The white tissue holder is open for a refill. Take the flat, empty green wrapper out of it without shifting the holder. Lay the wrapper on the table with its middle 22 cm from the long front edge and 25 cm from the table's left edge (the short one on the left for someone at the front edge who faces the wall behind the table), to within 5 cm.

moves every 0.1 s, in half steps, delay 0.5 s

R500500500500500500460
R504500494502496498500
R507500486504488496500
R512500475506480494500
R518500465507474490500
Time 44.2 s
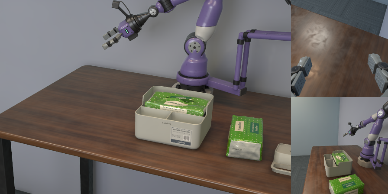C522 R468617666417556500495492600082

R521500459509470489500
R525500458509466489500
R525502458509466489500
R525502456509466489500
R525502456509466489500
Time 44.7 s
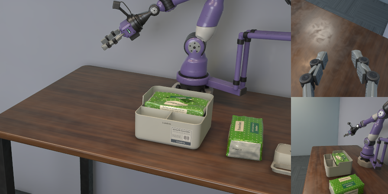C522 R471617662420560493484489598041

R527504458509466491500
R529504458507464492500
R530502460507464492500
R528502460508466494500
R528504460506466494500
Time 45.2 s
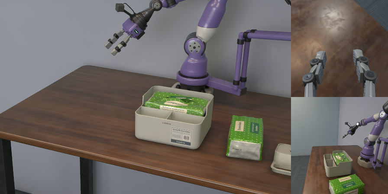C522 R477617650431569476453483587042

R530504462506464494500
R530504462506464494500
R532504462506464494500
R532502464506464496500
R530502466504466496500
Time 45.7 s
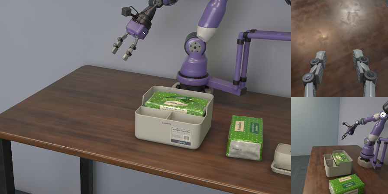C522 R485618639447576462426481565042

R532504466504464494500
R532504466504464496500
R532504468504464496500
R532504468504464496500
R532504470504464496500
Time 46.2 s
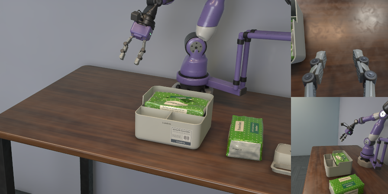C522 R494618629466581452408482536042

R532504470502464496500
R532504472502464496500
R532506472504466496500
R532506472502466496500
R533506476502464496500
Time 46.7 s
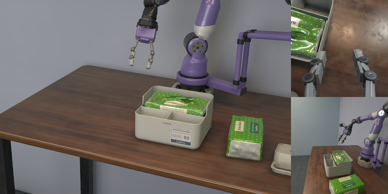C522 R503620620487584447401486502042

R533508476502464496500
R533508476502464496500
R531510478502464496500
R531512478502464498500
R531514480502464498500
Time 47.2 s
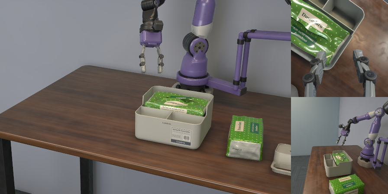C522 R512621612508585449406490469042

R531518482502464496500
R529524482502466498500
R523524486500470498500
R517522491500476498500
R510516495500486500500
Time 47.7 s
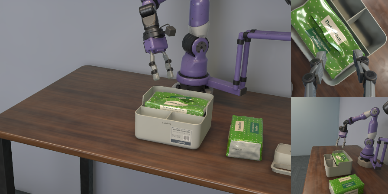C522 R520624606527586457422493438042

hold
hold
R500500500500500500500
R504508498500494500500
R508518495500486500500
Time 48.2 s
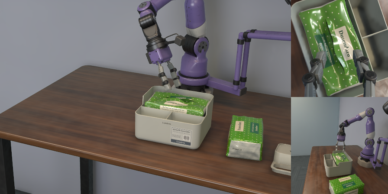C522 R527630602539586468442496419042

R510528493502482500500
R510536495502480500500
R508534497500482500500
R504530498500486502500
R502526498500490502500
R500522500500492500500
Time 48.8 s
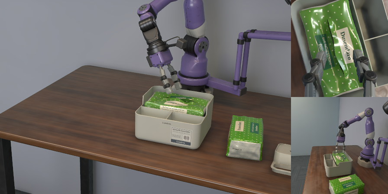C522 R528632602541586469445496416042

R500514502
hold
hold
hold
hold
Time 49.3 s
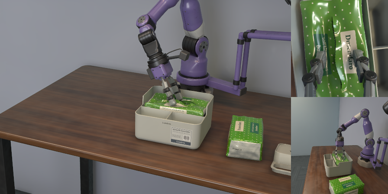C522 R530641600545587477460496408042

R500500500500500500490
R500500500500500500490
R500500500500500500490
hold
R500500500500500500490
R500500500500500500490
R500500500500500500490
R500500500500500500490
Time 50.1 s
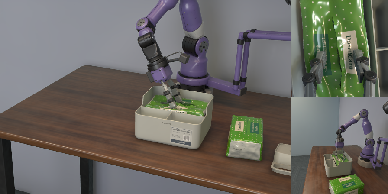C522 R530643601545586478462496408042

R500500500500500500490
R500500500500500500494
hold
R500500500500500500495
hold
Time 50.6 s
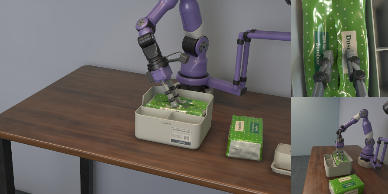C522 R530643601545586478462496408020

hold
R500492500
R500478500
R500462500
R500448498
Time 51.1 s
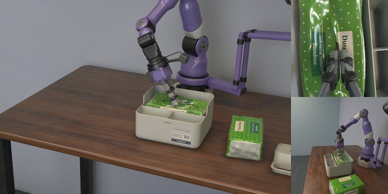C522 R530643601545586478462496408001

R500442500
R500440500
R500446500
R500456500
R500472500
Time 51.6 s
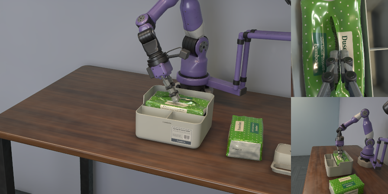C522 R530638601545587478462496408001

hold
hold
R500500500
hold
hold
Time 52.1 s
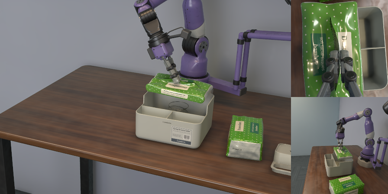C522 R529623601545587478462496408001

hold
R480496503498508502500
R458490509496516502500
R437486512496524502500
R421486515494532504500
R413490518494536504500
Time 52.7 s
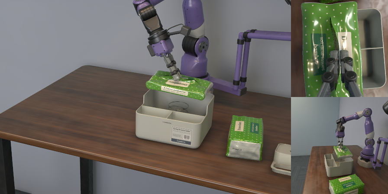C522 R529622601545586478462496408001

R413494520494536504500
R411498520494534506500
R411502520494536506500
R413508522494536506500
R413514524496536506500
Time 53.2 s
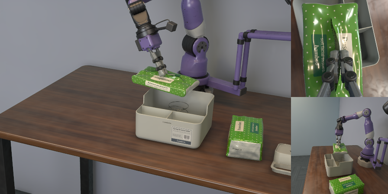C522 R516619603539586468446492416001

R415522525497536508500
R420532527497536510500
R424544531499536510500
R428554535501536510500
R432564536503536510500
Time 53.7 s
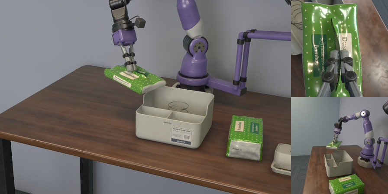C522 R495619608524585454424486436001

R438572536503536512500
R446578532503534512500
R456578527503532512500
R471568520503524510500
R483552513502518506500
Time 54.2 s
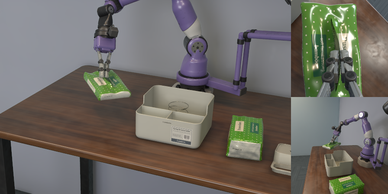C522 R471629617499585447408478467001

R488540507500514504500
R494530502500508504500
R498518502500504502500
hold
hold
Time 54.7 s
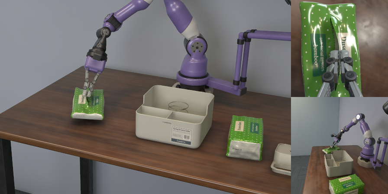C522 R458647625478584451405471493001

hold
R500500500502500500530
hold
hold
hold
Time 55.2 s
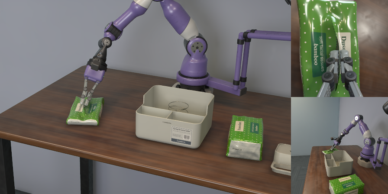C522 R456656626471584453405468501001

hold
hold
R502488504
R507464510
R511440515
R516420523
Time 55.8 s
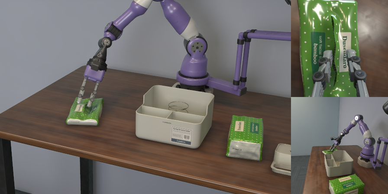C522 R456656626471584454405468501022

R516416525
R513430521
R509456515
hold
hold
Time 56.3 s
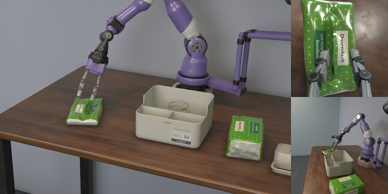C522 R457650628471584454405468501031

hold
hold
R500498500
hold
hold
